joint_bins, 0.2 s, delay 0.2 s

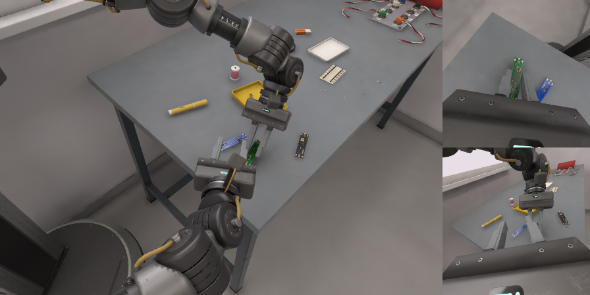R joints 54 6 -61 65 -38 19 -141, 587 156 138, 4 98 -17, 100 -4 0, 40. L joints 82 16 -133 32 -37 71 -156, 640 234 35, -23 -61 -76, -94 34 0, 21. Torso joints 789. Camera 604 -237 618, -6 62 -78, 99 13 2

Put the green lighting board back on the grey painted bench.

128 128 128 128 128 128 128 93 128 128 128 129 128 127 128 0 128
